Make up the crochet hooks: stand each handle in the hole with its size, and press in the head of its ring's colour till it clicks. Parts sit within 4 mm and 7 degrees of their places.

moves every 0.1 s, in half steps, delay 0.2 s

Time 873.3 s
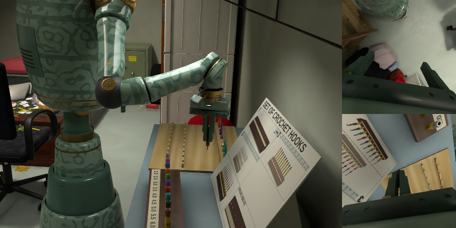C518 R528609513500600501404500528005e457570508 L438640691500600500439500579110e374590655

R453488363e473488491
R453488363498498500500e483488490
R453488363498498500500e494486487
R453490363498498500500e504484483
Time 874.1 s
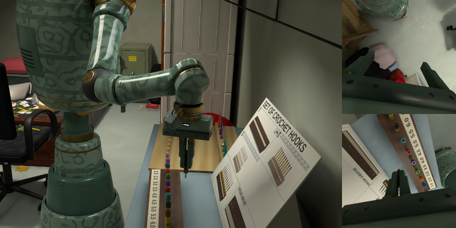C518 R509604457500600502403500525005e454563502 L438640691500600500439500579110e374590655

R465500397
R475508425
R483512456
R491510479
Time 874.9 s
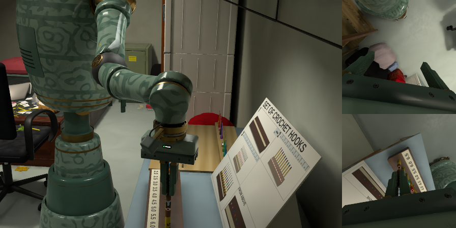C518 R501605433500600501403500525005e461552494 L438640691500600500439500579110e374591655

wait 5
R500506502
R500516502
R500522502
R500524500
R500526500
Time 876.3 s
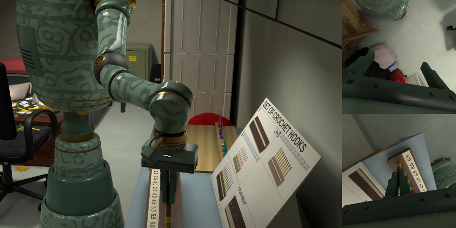C518 R501611434500600500403500524005e463553495 L438640691500600500439500579110e374590655

R496530500
R498520498
R498508500
R498496500
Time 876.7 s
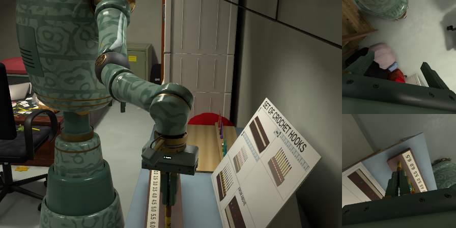C518 R501612434500600500403500524005e464552494 L437640691500600500439500579110e374591655

R498488500
R498486500
hold
hold
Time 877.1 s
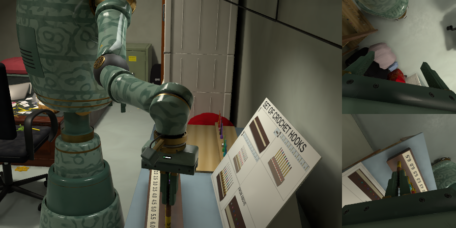C518 R501610434500600501403500524005e462553494 L438640691500600500439500579110e375591655

hold
R500504500
R500508502500500500513
hold
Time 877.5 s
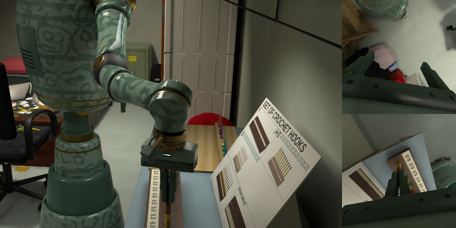C518 R501610434500600501403500525005e462553494 L438640691500600500439500579110e375591655

R500502500
hold
R500500502
R504494514
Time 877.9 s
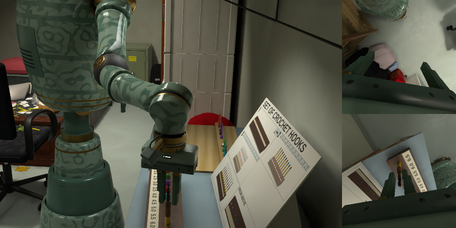C518 R501611434500600501403500525018e462553495 L438640691500600500439500579110e375591655

R508490531
R518488568
R529488601e467562544
R535492625500500500500
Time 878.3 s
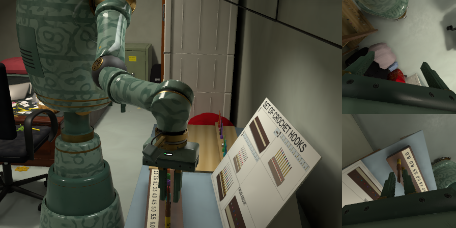C518 R502610438500600500403500525018e458558498 L438640691500600500439500579110e375591655

R540498632
R541504636
R541504636502502500500e484528532
R541504636e491522525
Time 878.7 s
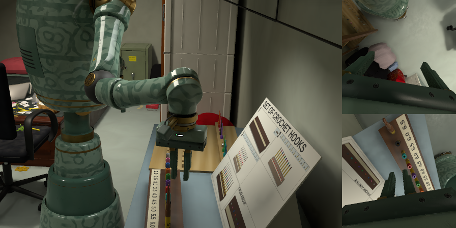C518 R510608463500600499403500525018e452569507 L438640691500600500439500579110e375591655

R541504636504502500512e498516516
R539504636504502501500e505510509
R541502636e517506506
R543502634502502500500e525490489
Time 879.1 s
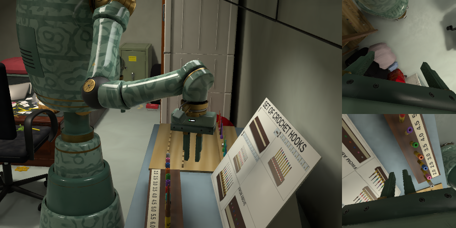C518 R518609491500600499404500526018e451572511 L438640691500600500439500579110e375591655

R541504636e536486481
R539504636502502500500e551492490
R539502636502504500500e567500504
R541502636e578502515
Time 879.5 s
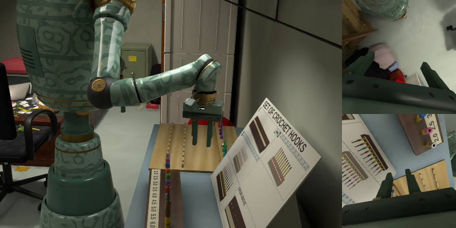C518 R527610519500600499404500527030e458571509 L438640691500600500439500579110e375591655

R541502636e586504524
R541502634502502500500e591506535
R541502634e593508549
R541502636502502500500e592510563
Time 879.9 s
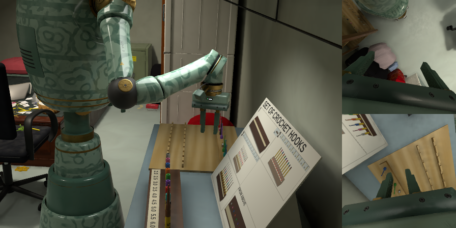C518 R535611547500600499404500529030e476572514 L438640691500600500439500579110e374591655

R541502636502502500500e586512580
R543502634502502500500e576514595
R540508632e561516607
R537532622502502500500e536522614
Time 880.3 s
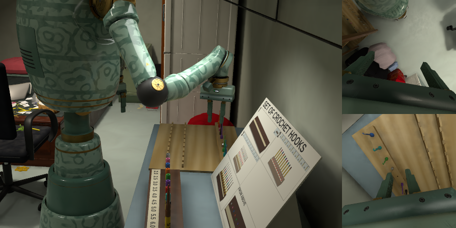C518 R543612574500600499405500531030e494574529 L438640691500600500439500579110e375591655

R531558605
R521572570
R510570535
R503552512
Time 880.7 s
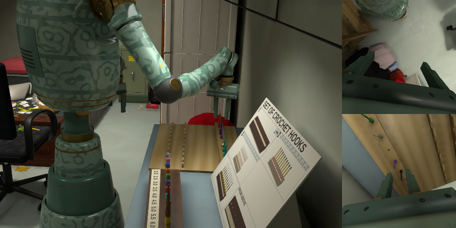C518 R550620597499600500405499532030e499578550 L438640691500600500439500579110e374591655

R500530502
R500512500
R500504500
hold
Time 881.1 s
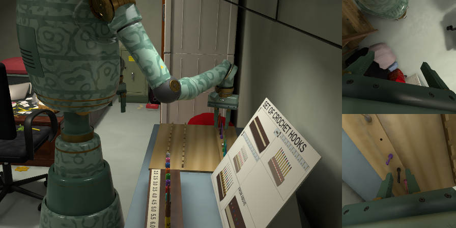C518 R551629600499600500405500532030e498579552 L438640691500600500439500579110e374591655

hold
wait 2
R500506498
R500510498
R498508500
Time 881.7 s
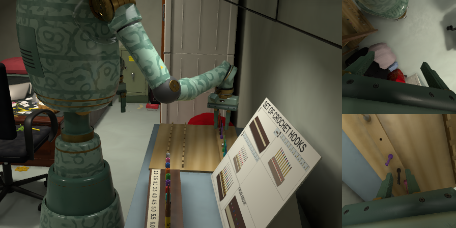C518 R551629600500600500405500532030e497579552 L438640691500600500439500579110e374590655

R498504500500500500470
hold
hold
hold
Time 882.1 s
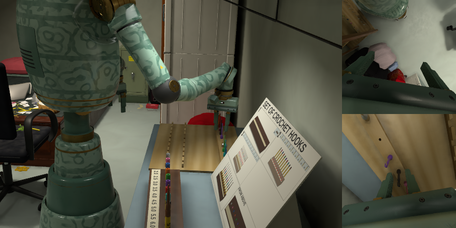C518 R551631600500600500405500532005e497579552 L438640691500600500439500579110e374591655

R500496500
R500488500
R500472500
R499442494
R494418481
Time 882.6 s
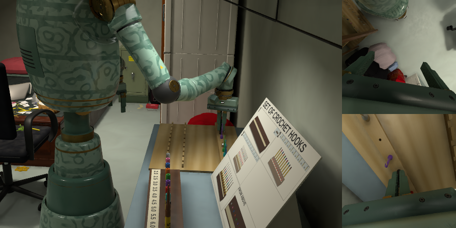C518 R551630600500600500405500532004e498579552 L438640691500600500439500579110e374591655

R481426440e493492442
R467450397e474490404
R458472372e456486385
R457482364500498502500e444482386
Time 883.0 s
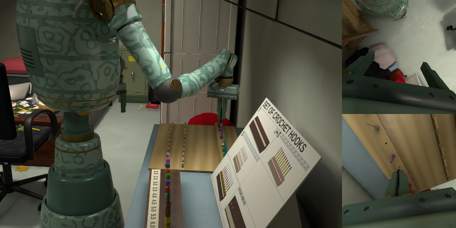C518 R549616592500600500405500532004e496577540 L438640691500600500439500579110e374591655

R457488364e431480396
R455490366498498500500e422478409
R455490366498498500500e416480424
R455490364498498502500e412482440
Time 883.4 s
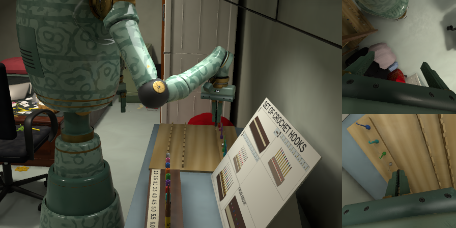C518 R540612565500600501405500531004e482573519 L438640691500600500439500579110e375591655

R457490364498498502500e412486454
R457490364498498500500e414488468
R457490364498498500500e419490478
R457488362e428488485
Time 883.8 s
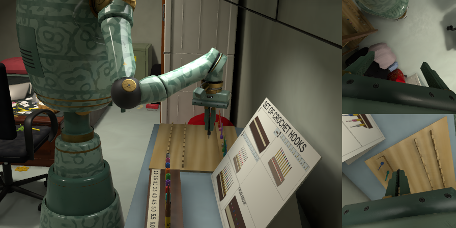C518 R531609538500600502404500529004e464571509 L438640691500600500439500579110e375591655

R455490362498498500500e438490489
R455490362e449492494
R455490364496498500500e461492495
R455490364e475490495
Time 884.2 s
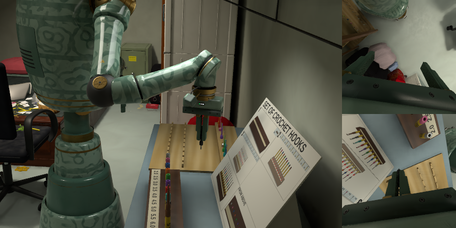C518 R523607510500600502404500528004e451569507 L438640691500600500439500579110e375591655

R455490364498498500500e487490494
R455488364e497488490
R455488364498498500500e508486485
R455490364e518484482
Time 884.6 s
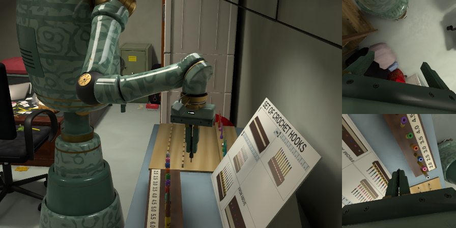C518 R514605482500600501404500526004e447566505 L438640691500600500439500579110e374590655

R458492368e527478477
R459494376498498500500e531472474
R466500399
R475508427
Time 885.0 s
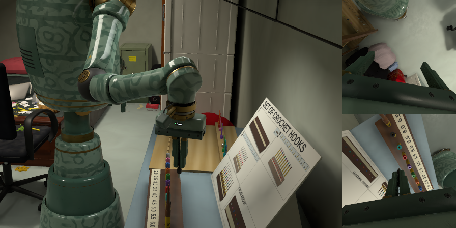C518 R505603455500600502403500526004e453562501 L438640691500600500439500579110e374590655

R484512456
R491512479
R497508492
hold
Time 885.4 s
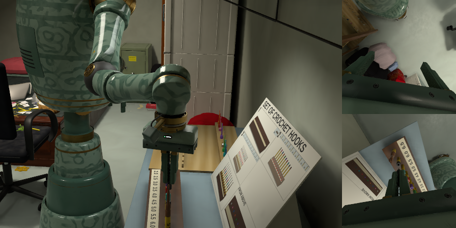C518 R501604442500600501403500525004e456558498 L438640691500600500439500579110e374590655

hold
hold
R500508500
R500516502
R500522502
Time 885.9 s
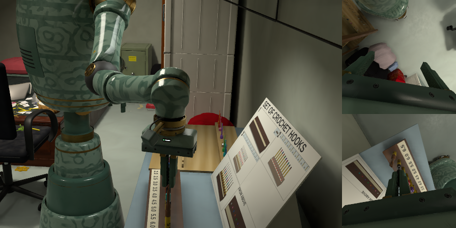C518 R501605442500600500403500525004e456558498 L438640691500600500439500579110e374590655

R500524500
R500526500
R498532500
R498534500
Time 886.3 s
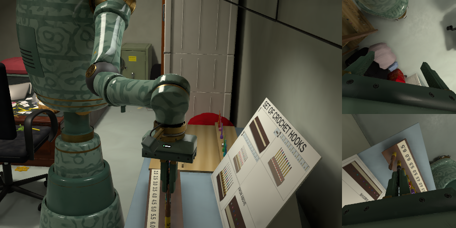C518 R501609442500600500403500525004e457559499 L438640691500600500439500579110e374590655

R498538500
R498532500
hold
R498520500
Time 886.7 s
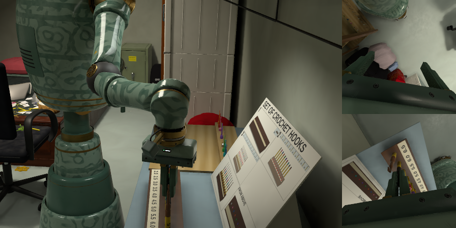C518 R501611442500600500403500524004e457559499 L437640691500600500439500579110e374590655

R498510500
R498498500
R498490500
R498488500
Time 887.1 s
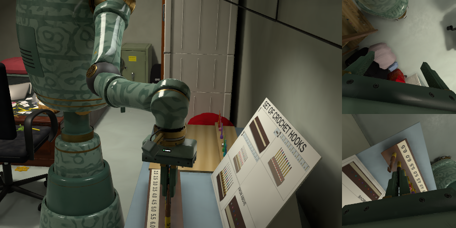C518 R501611442500600500403500525004e457560499 L438640691500600500439500579110e374591655

R500492500
hold
hold
hold
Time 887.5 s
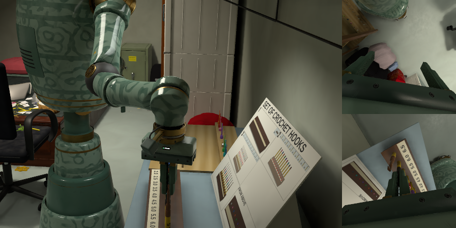C518 R501610442500600500403500525004e456559499 L438640691500600500439500579110e374590655

hold
R500502500
R500506500500500500514
R500506500
hold
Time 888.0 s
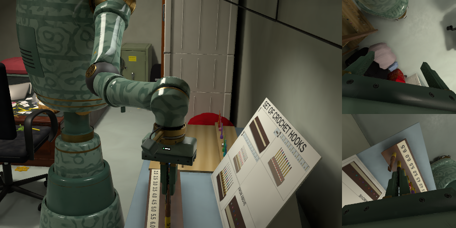C518 R501610442500600500403500525016e456559499 L438640691500600500439500579110e374590655

hold
R500498502
R504494514e499512508
R510490533
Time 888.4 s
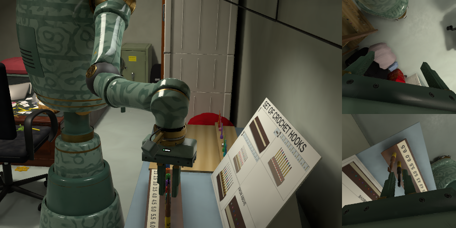C518 R501611442500600500403500525018e456559499 L438640691500600500439500579110e374590655

R524488568
R538490600
R551496619500502500500
R556502626e494532533
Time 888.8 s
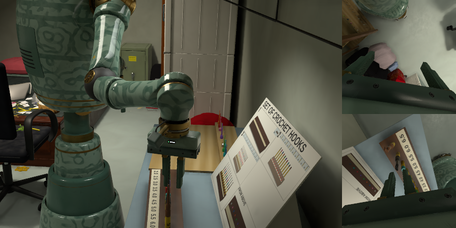C518 R506609454500600500403500525018e453565504 L438640691500600500439500579110e375591655

R558504630502502502500e501526528
R558504632502502502512e509520521
R558506630502504500500e514516516
R558506630e522512513
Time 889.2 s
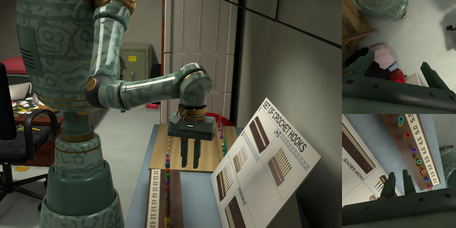C518 R518609481500600499404500527023e453571510 L438640691500600500439500579110e374591655

R558506630504504500500e533508510
R558504630e543508509
R558504630502502500500e552508512
R558504630502502500500e562506517
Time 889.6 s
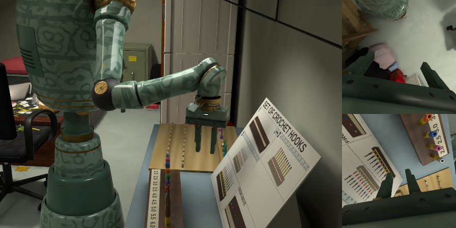C518 R529610507500600500404500529030e459573512 L438640691500600500439500579110e374591655

R558506630502504500500e569506524
R556512628e573510533
R551536619502502500500e561522555
R545560601e545532573
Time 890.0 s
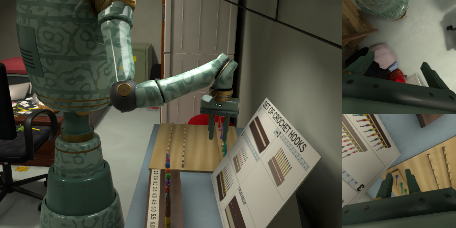C518 R541612533500600500405500531030e473575517 L438640691500600500439500579110e375591655

R528574567
R514572535
R505552511
R502530504
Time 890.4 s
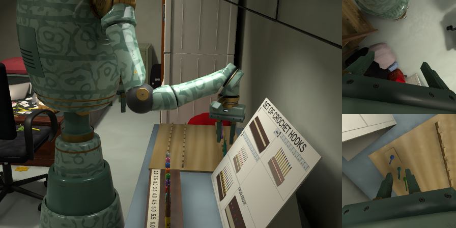C518 R548626548499600500405499531030e479580529 L438640691500600500439500579110e375591655

R500512502
hold
hold
hold
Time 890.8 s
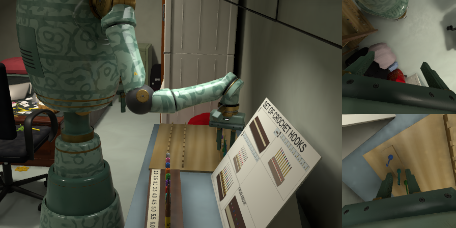C518 R548630549500600500405500531030e478581530 L438640691500600500439500579110e375591655

hold
R500506500
R500510500
hold
R500500500500500500469
hold
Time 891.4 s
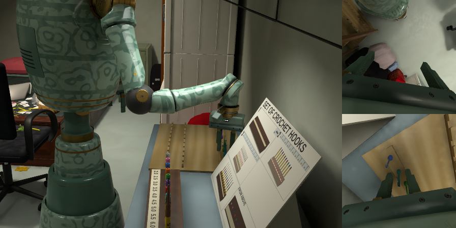C518 R548631549500600500405500531030e478581530 L438640691500600500439500579110e375591655

hold
R500500500
R500498500
R500488500
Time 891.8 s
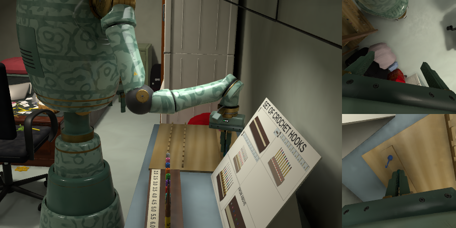C518 R548631549500600500405500531004e478581530 L438640691500600500439500579110e375591655

R500472498
R497442494
R492418481e505486475
R473426443e483480456
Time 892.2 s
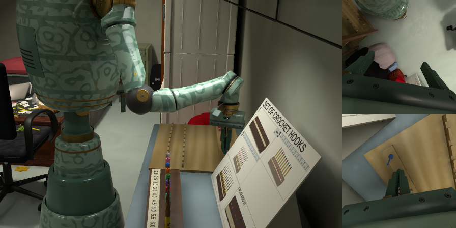C518 R548625549500600501405500531004e479580529 L438640691500600500439500579110e375591655

R452450403e452478439
R441470378500498502500e434480440
R438482373e430484454
R438488373498496500500e429486466
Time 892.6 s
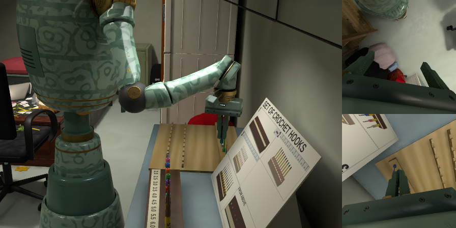C518 R540613532500600501405500531004e471576518 L438640691500600500439500579110e374591655

R438488373e434486474
R438488371498498500500e443488479
R438488371498498502500e454488484
R438490371498496502500e462486485
